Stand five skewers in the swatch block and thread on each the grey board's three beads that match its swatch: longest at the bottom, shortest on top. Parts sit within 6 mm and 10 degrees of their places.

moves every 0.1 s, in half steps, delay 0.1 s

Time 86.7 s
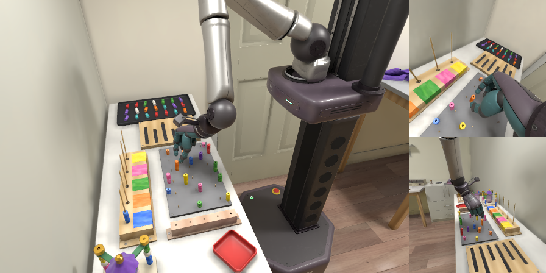C536 R476635413470594484452500588012t515528624i515566626m506543574r490540566l479539560e503518452

R502510510
R501510507
R500508504
hold
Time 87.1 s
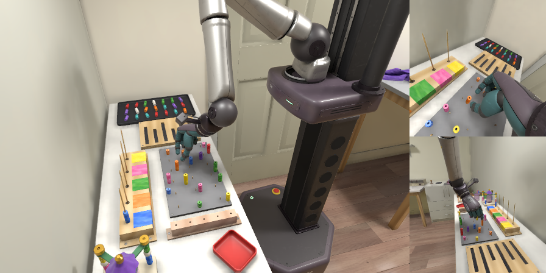C536 R476637416470594483451500587012t515528624i515566626m506543574r490540566l479539560e503519453

hold
hold
R498504499
R493512496
R489524494
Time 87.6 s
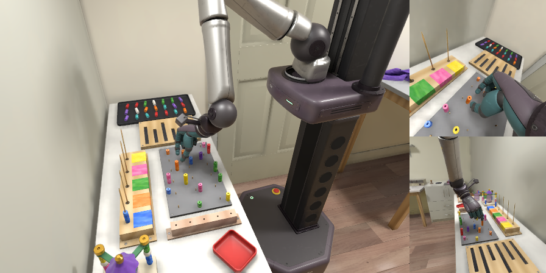C536 R476638416470594483451500587012t515528624i515566625m506543574r490540566l479539560e502519453

R488530493
R491532495
R495528497
R498522499
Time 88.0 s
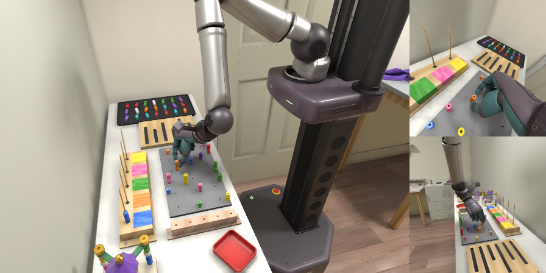C536 R474643415470594483451500587012t515528624i515566626m506543574r490540566l479539560e500524451

R499514502
hold
hold
hold
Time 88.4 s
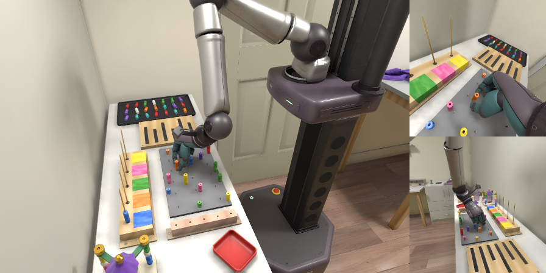C536 R473646414470594483451500587012t515528624i515566626m506543574r490540566l479539560e499527450

Rt500505500i501494500
hold
Rt500505500i501494500
Rt500504500i500494500
Rt500504500i500495500
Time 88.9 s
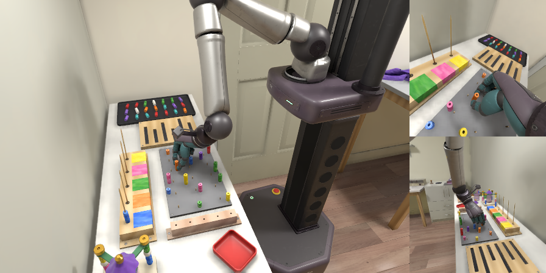C536 R473646414470594483451500587004t515533624i516560626m506543574r490540566l479539560e499527450

Rt500501499i500498499
Rt501506498i501494498m500500498r500500499l500500499
Rt501508497i501493497m500500497r500500497l501500497
R500498500i501493498m500500497
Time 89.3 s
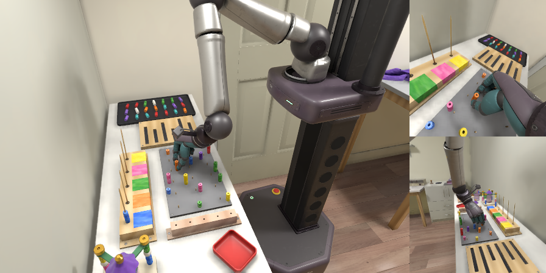C536 R473646414470594483451500587002t515534624i516558626m506544574r490540566l479539560e499527450

R500492500m500500497r500500497l501500497
R502482501i501493498m500500497r500500497e503492511
R501466503m500500497l500500498
R501452503m500500497r500500497l500500498
